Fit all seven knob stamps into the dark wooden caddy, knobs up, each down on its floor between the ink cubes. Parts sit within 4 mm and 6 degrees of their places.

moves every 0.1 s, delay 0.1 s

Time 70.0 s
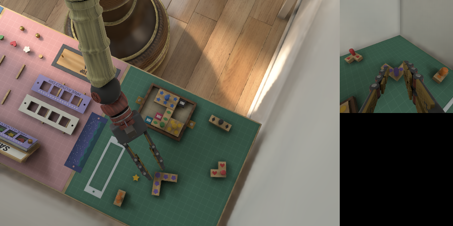C578 R490815279546553429416501446032e445700399

R503505496
R501502498
hold
hold
hold
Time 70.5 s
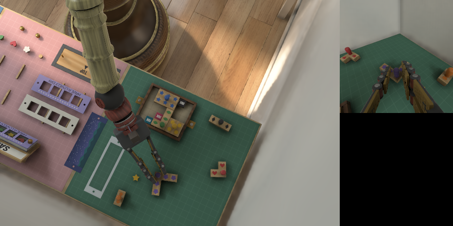C578 R492819277546553429415501447027e446704397

hold
R499498501500500500473
hold
hold
R500498502
hold
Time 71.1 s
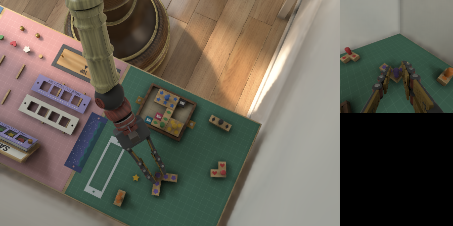C578 R491819277546553429415501447027e446704397

hold
hold
hold
hold
hold
